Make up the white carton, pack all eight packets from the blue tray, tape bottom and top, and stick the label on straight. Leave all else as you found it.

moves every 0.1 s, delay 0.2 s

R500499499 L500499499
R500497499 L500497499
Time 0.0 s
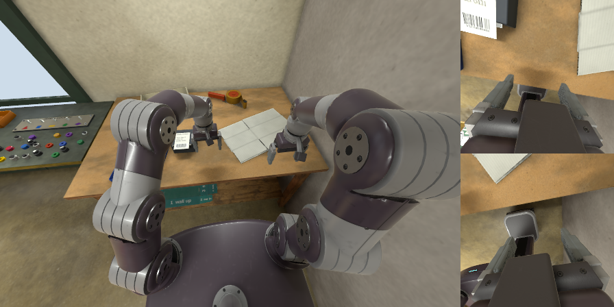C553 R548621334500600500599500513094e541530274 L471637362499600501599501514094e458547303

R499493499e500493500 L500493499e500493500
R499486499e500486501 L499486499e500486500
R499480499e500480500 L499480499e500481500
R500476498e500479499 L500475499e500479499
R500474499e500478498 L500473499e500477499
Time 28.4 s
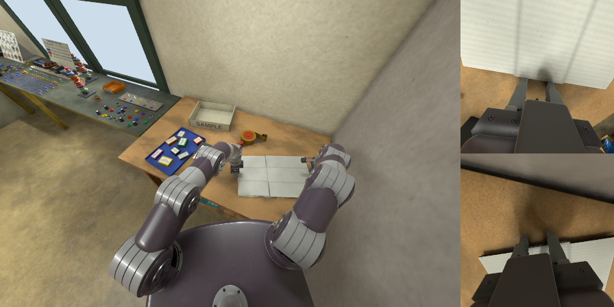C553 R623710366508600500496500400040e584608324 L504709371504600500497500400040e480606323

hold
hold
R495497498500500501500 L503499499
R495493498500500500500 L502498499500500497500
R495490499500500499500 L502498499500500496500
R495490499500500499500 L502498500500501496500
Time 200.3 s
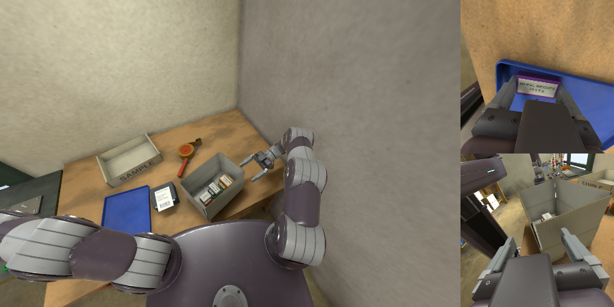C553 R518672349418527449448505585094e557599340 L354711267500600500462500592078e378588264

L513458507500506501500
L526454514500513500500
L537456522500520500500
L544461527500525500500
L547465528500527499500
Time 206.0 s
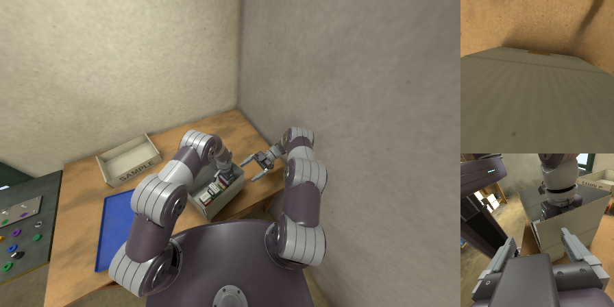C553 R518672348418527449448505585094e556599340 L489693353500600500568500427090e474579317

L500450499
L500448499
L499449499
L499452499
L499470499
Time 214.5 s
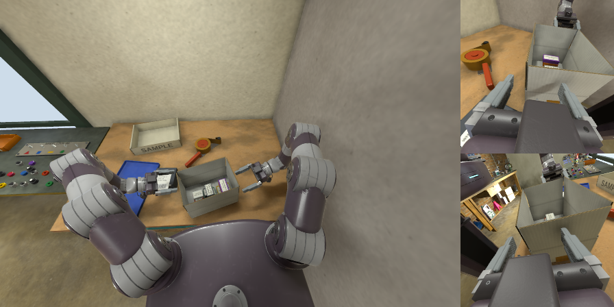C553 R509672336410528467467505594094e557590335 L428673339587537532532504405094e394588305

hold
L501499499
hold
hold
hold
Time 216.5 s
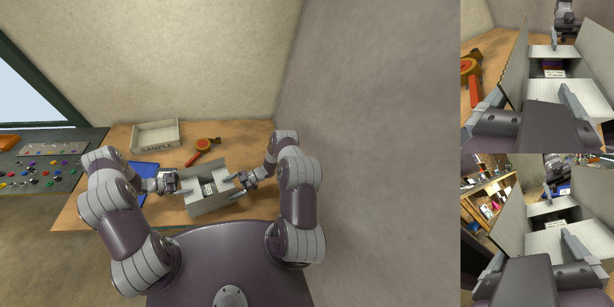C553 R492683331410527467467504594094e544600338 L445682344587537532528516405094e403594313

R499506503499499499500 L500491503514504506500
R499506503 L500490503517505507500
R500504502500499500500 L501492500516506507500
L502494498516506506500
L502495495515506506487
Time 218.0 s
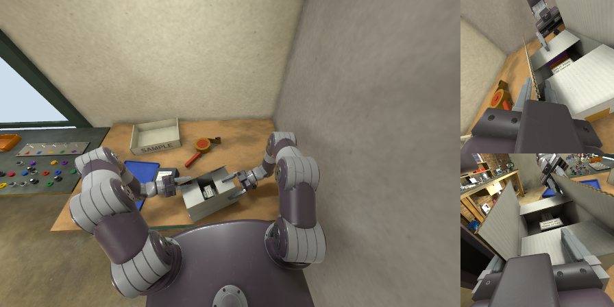C553 R491685332410527465465504593094e543603339 L446677342584528545513571431021e402593310

L498498501504493497491
L499500499503498500492
L500502497509500503493
R501498499 L501504496514500505493
R502489495503500500500 L500503497512500504500
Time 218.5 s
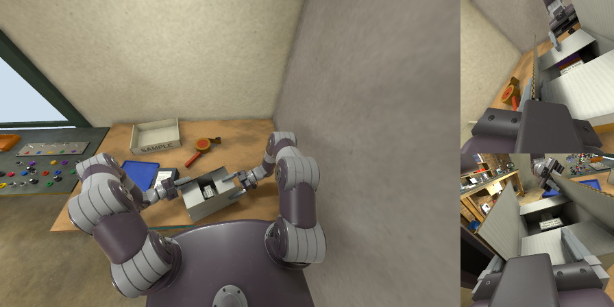C553 R491685332410527465465504593094e543602339 L446677342580521557523577440014e401597308

R502477491507498501500 L499502499507500502500
R495465493514495502500 L499500499
R486457497520493503500
R482463503520493503500
R483475508515495503500
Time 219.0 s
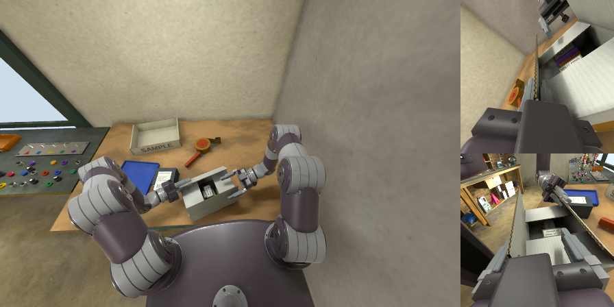C553 R489672330411531466460485590094e540586335 L446678342579518558520583448012e400600307

R486490514509497502500
R489503518
R492512518
R495517516
R505517513502501501500
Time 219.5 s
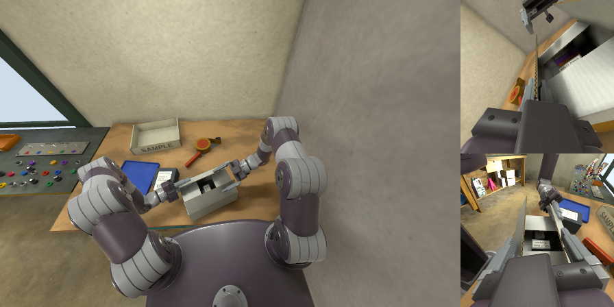C553 R482669338413534465455472585094e535583334 L446679342578518560520583448012e401600307

R515514511503500501500
R523511511504500500500 L502498498502502500500
R524509510505499500500
R516506507
R509504504
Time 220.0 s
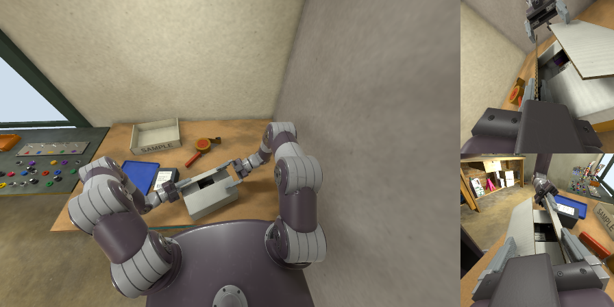C553 R488674342412532465456469584094e540591337 L447679342578518560521583449011e401600307

L499498498502502500490
hold
L499497498
hold
hold
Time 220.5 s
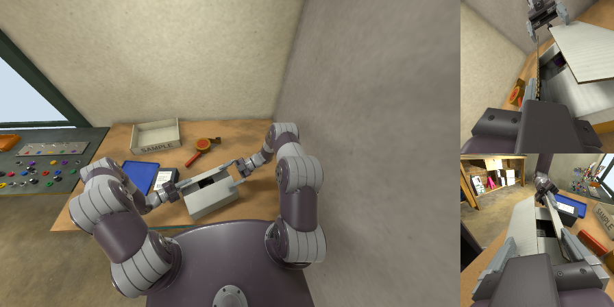C553 R490674343412533465455469584094e541591338 L447679342578517560522583449010e401601307

hold
R506505507501496505500
R511508512501492511500
R513510512501492513500
R510511508500494513500 L501498498501503501513
R506511503500497512500 L500497498
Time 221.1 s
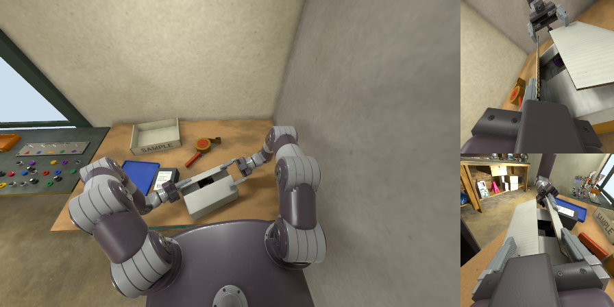C553 R492676346412523458453465581094e543602341 L446679342578516561522583449010e401601307

R506511500500499510500 L499496499
R504510499
R503508499501501501500
hold
R502506499 L501499499
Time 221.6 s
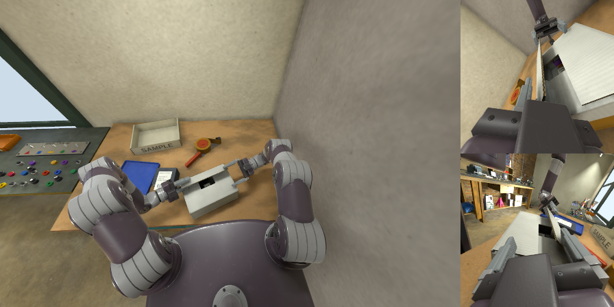C553 R495678348412506453456458579093e545615342 L446678342579517559520584449023e401600307

L497498496
L492497493
L484495488
L477494483
L473492480
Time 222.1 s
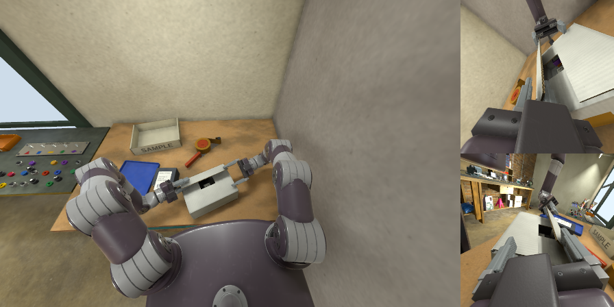C553 R494678348412505453456458579093e544615342 L443677340579517559520584449023e397599304

R502506500500501498500 L472489481501500501500
R502508501495501496500 L477485492504501506500
R501511502489502493500 L483483506509502513500
R501512503486502492500 L495489527516504524500
R501512503486501492500 L505498543521506533523
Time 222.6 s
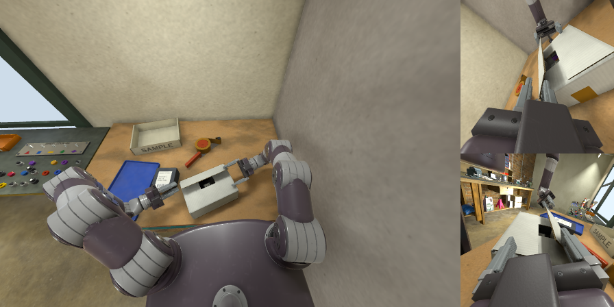C553 R495679349411504454455466583093e545617342 L429671334578520559511588455023e390591295

R501513502487501491500 L510504550523508537500
R501513502488502491500 L510508552522510538500
R501514502489502491500 L510513552521512539500
R501514501490501492500 L509517551520514539500
R501511501495501494500 L509522550518516537500
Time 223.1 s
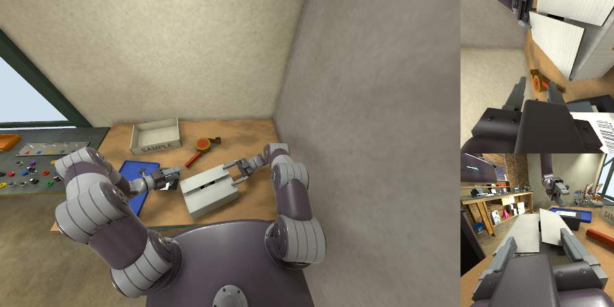C553 R494682350411503454454490588092e544622342 L432673357568542560453588491046e407583307

L509527550517517537500
R502508499 L509530549516518536500
L508532547513520535500
L508534545511521534500
L507532542510520531500
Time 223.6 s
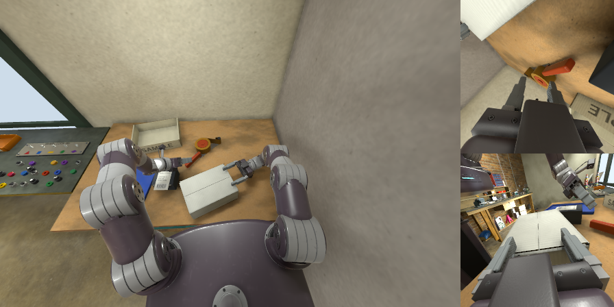C553 R494684350411502454454500589094e544623342 L436687383551564558414536536046e421592319

L505520526506512520500
L502507508
L500501500501500502500
hold
hold
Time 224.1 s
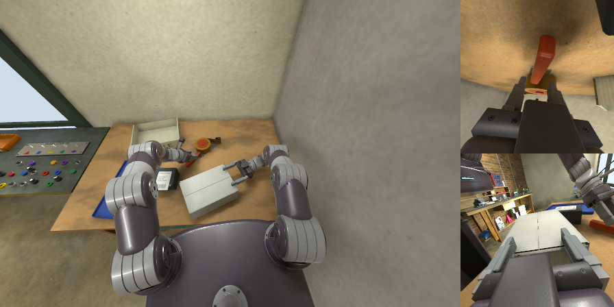C553 R494684350411502455455500589094e544623341 L438698397539574555418500558046e427601324

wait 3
L501500500
hold
hold
L501499500
hold
R502507498 L503504502
R502505498 L507512505500502500500
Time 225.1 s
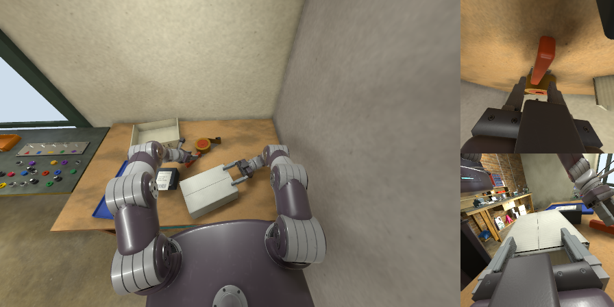C553 R494684350411502455455500589094e544623342 L438698398539574555418500558046e428601324

L509516508
R502505499502499498500 L509515509
L508514509
R500505498 L508514509
L506511507
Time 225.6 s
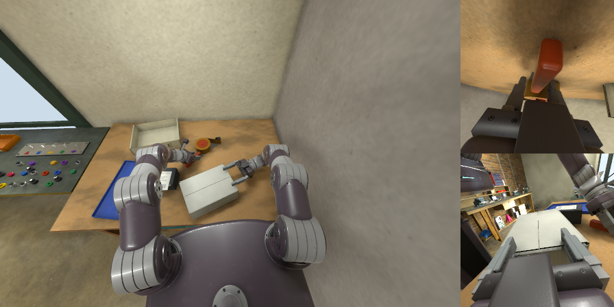C553 R494683350411503454454500589094e544623341 L443706402540574554420500559046e430611326

hold
L500500501
hold
L500500499500500500460
L501500499500500500460
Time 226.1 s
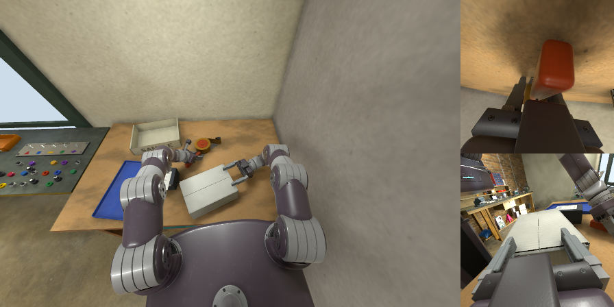C553 R494683350411503454454500589094e544623341 L444708404539574554419500559046e431615327

L501499499500500500469
hold
hold
hold
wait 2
L500497500
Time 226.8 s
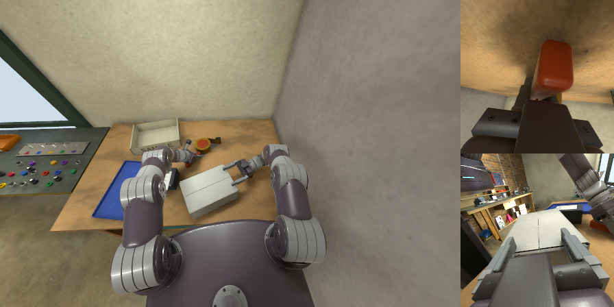C553 R494683350411503454454500589094e544623341 L444708404539574554419500559026e431614327

L500492499
L500485500
L500478501
L500472500
L500470500
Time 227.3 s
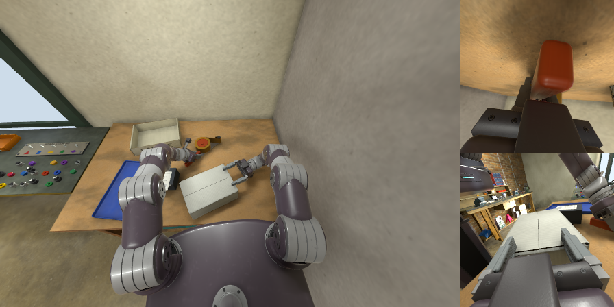C553 R494683350411503454454500589094e544623341 L444702403539575553419500559026e431609327

L500475500
L500488500
hold
hold
L500498500502500499500
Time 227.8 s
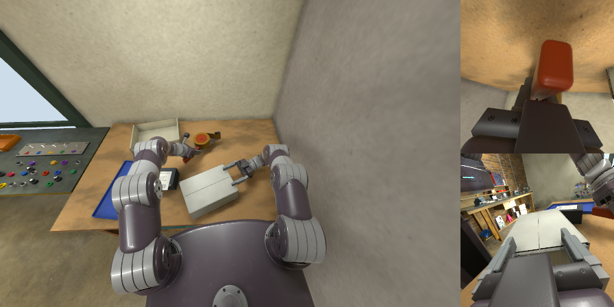C553 R494683350411503454454500589094e544623341 L444695403539575553419500559026e431601327

L501494498501498497500
L506476493495485489500
L512458487489471480500
L517450482487467476500
L518450481487466474500
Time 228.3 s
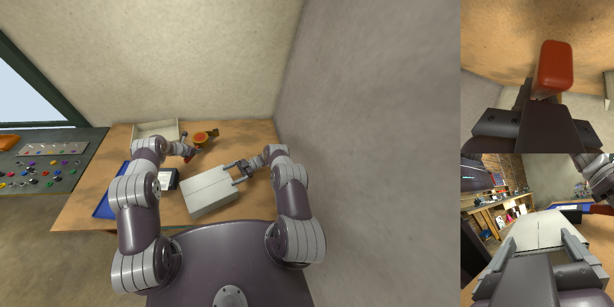C553 R494684349411503454454500589094e544623341 L446686400538573557409517538026e433591324

L517451483487466472500
L516454483488467472500
L516455483488467472500
L517457482488467471500
L517460483489467471500
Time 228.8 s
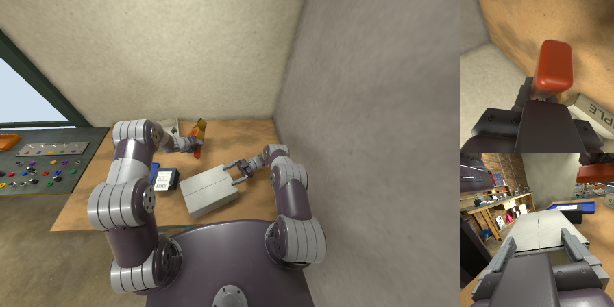C553 R494684350411503454454500589094e544623341 L455661391534570562427562470026e440565314

L517462483489467470500
L517466483490468470500
L516468483490467470500
L516471483490468469500
L517473483491468468500
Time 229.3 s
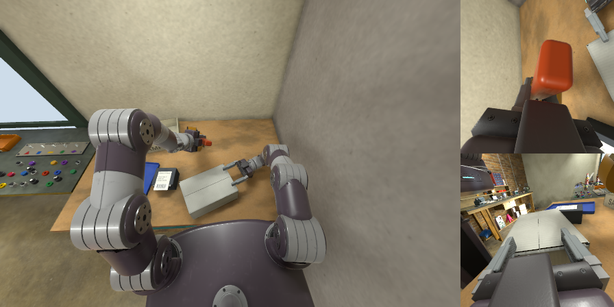C553 R494683350411503454454500589094e544623341 L463642382531566568500572430026e446549301

L516478483491469469500
L516481482491468468500
L516484482491469468500
L516486482491470467500
L516489482492470466500
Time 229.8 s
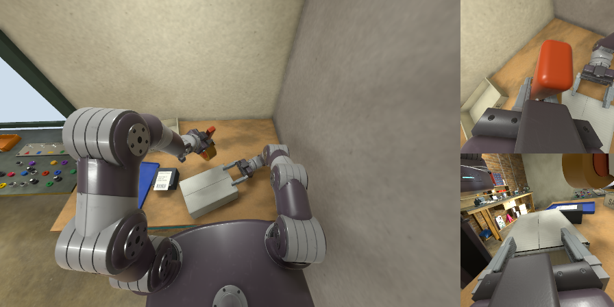C553 R494683350411503454454500589094e543623342 L472632373528562574574535443026e451541289

L515491482492470466500
L515493482492470466500
L516494482492471466500
L516496482492472465500
L514497483493475467500e508498492
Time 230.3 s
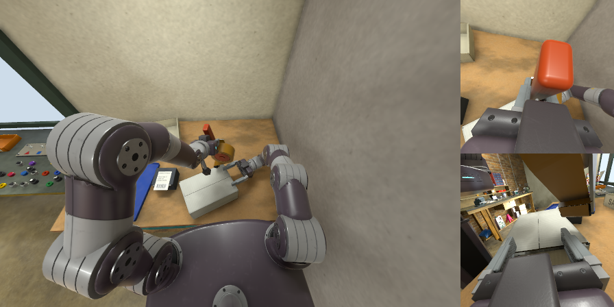C553 R494683350411503454454500589094e543623342 L481627364523556579595471493026e456538281

L508498489496484479500e506498496
Le503499499
hold
hold
hold
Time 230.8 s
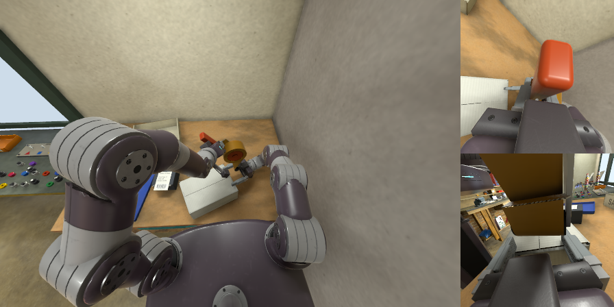C553 R494684350411503454454500589094e543624342 L484628359521555581580443518026e458538279

hold
hold
L500497498
hold
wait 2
R501505499
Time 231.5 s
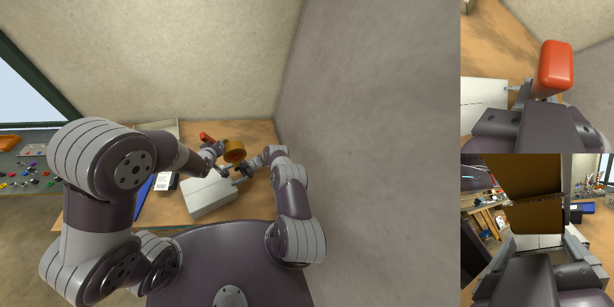C553 R494684350411503454454500589094e543624342 L484627359521555581580443518026e458538278

R502505500502501498500 B499499503
R503505501502502498500 B498498506
R504505501501502498500 B497498509
R505505501501502498500 B497497511
R505505502502503498500 B496496513
R507505504502503498500 B495495516
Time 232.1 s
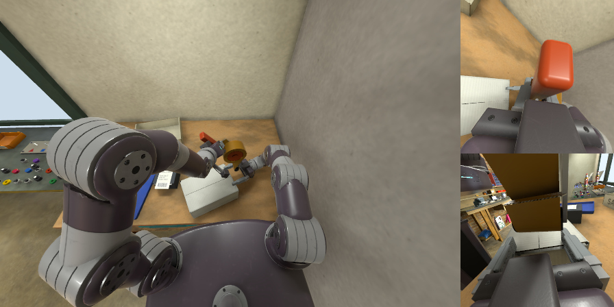C553 R496684351410503457457500590094e545623341 L485627359521555581580443518026e458538279

R509505504501504499500 B494495518
R509505504501504499500 B494495520
R509505504502504498500 B493494521
R509505505502505498500 L499498499500500498500 B493493523
R510505504501505498500 L500498499 B493493523
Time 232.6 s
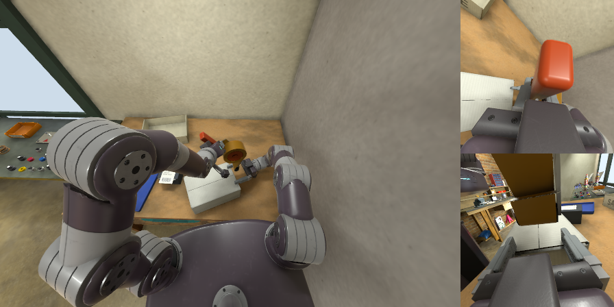C553 R499684354407503463463500593094e549623341 L485627359521555581580443518026e458538278

R511505504501505498500 B493494523
R510505504501505498500 B493494523
R509505503501504498500 B493494522
R510505503501504498500 B493494521
R510505503501504498500 B493494519
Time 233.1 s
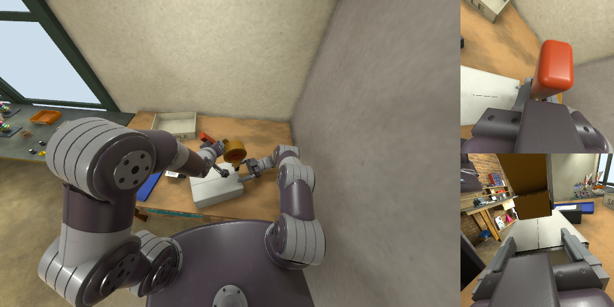C553 R505684357404503471471500596094e554623340 L485627359521555581580442518026e458538278

R508505502501504498500 B494495518
R507505502501503498500 B495495516
R506505501501502498500 B496496514
R505505501501502498500 B497497511
R503505500501502498500 B498498508
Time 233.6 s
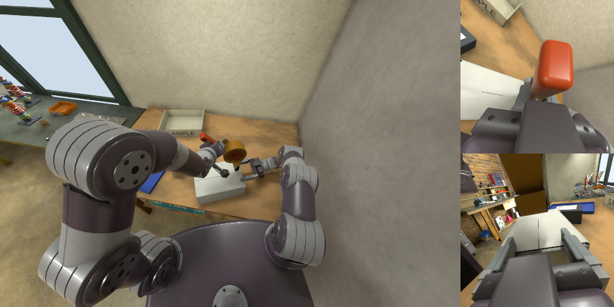C553 R509684359403503477477500597094e557623340 L484627359521555581580442518026e457538278

R502505500 B498499505
hold
hold
hold
R500501500500500500500 L518509504500500500500
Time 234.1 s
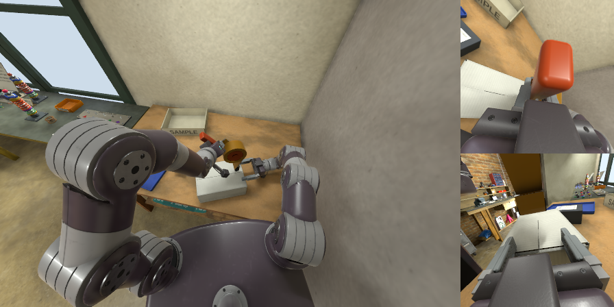C553 R510684359402503478478500598094e559623339 L484627359521555581580442518026e458538278

R500502499 L536519508500501501500
R500504499 L539525508500501501500
L531526505500501501500
L522527503500501502500
L516525501
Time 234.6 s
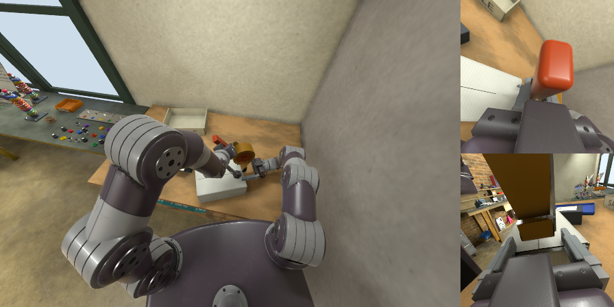C553 R510684359402501478478500598094e558623339 L498638363519556581581445518026e469545288

L509515500500501500500
R500503499
hold
L499498498500500499500
hold
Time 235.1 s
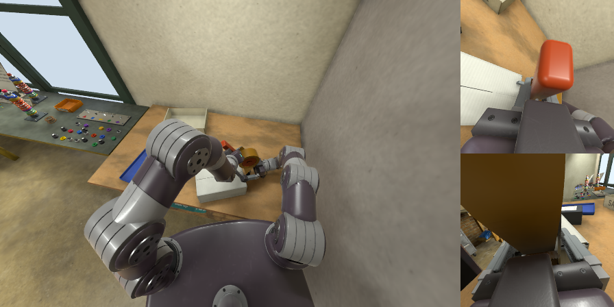C553 R510684359402502478478500598094e558623339 L503645363519557580583447518026e475551292

L500499499500500500500
R499504499 L504504500499500503500
R499505499 L508509501499500507500
L509507501499500510500
R500505498 L508503501498501510500
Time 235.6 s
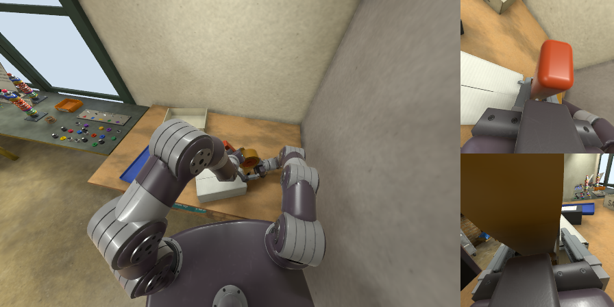C553 R510684360402501478478500598094e558624339 L505648364513560579587455519026e478552293

L505500500498501505500
L500500498
L499494498
L498488498500500501500
L494487498501500498500
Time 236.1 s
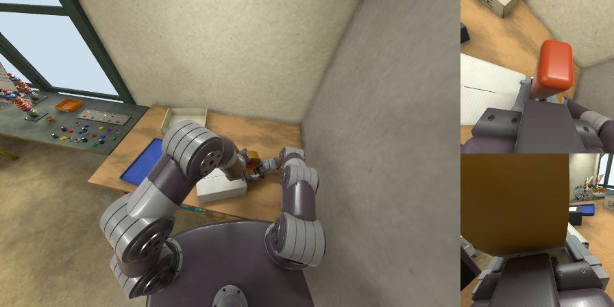C553 R510684359402500478478500598094e558624339 L507648364510562578590461519026e480552293

L488490497502500494500
L485492497502499493500
L485495497501499494500
L486497497501499495500
L487498497501500495500
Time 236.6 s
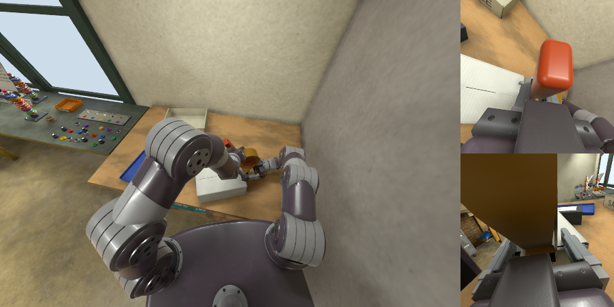C553 R510684359402501478478500598094e558624339 L502643363516559579586452518026e474549291

L485500497501500495500
L484501497502499495500
L484502496502499495500
L482503496501499495500
L477504495501499495500
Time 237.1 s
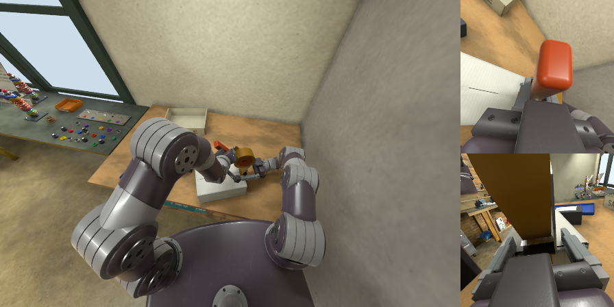C553 R510684359402501478478500598094e558624339 L494644362524553581578440516026e469549291

L474506495501499496500
L472508494501499496500
L472509494500499496500
L471509494500499496500
L471509495501499496500
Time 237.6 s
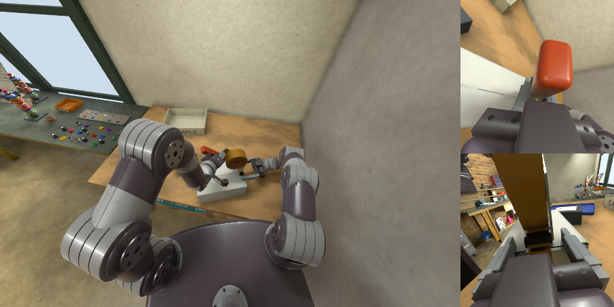C553 R510684360402501478478501598094e559624339 L483646359531547583569429514026e460553296

L468510494501499496500
L466510494500499497500
L464510493500499497500
L463510492500499497500
L462508492500499499500
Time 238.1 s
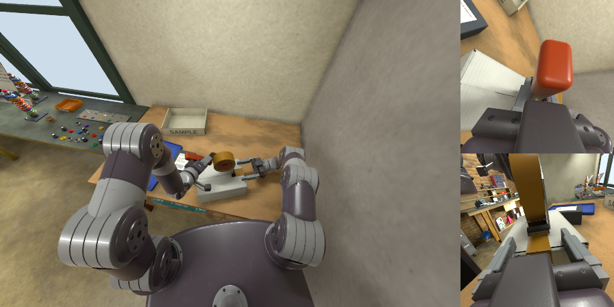C553 R510684360402501478478501598094e559624339 L465651355538539584557419512026e445559302

L462505493500499501500
L461504492
L461503493
L461502493
L461502493
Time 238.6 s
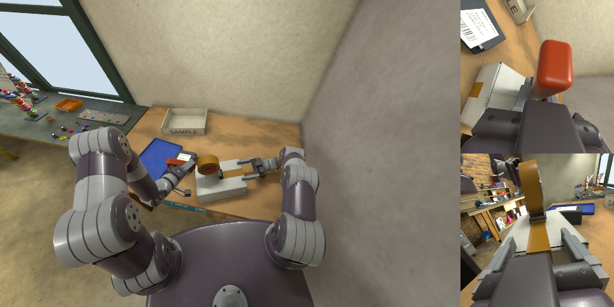C553 R510684360402501478478500598094e559624339 L447652351540537584554417511026e425563300

L461502493
L462502493
L462502493
L464502493
L468501495
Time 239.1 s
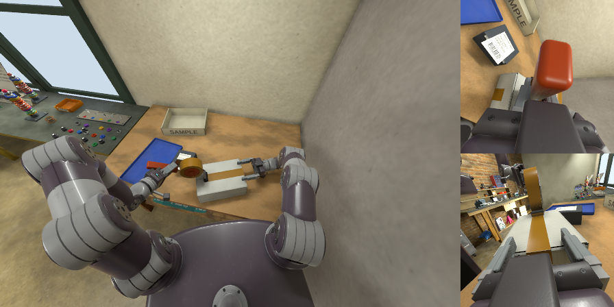C553 R510684360402501478478500598094e559624339 L427652347540537584554417511026e409563292

L473502496
L477503496499499503500
L481504497
L487505498501499498500
L493509498501499497500
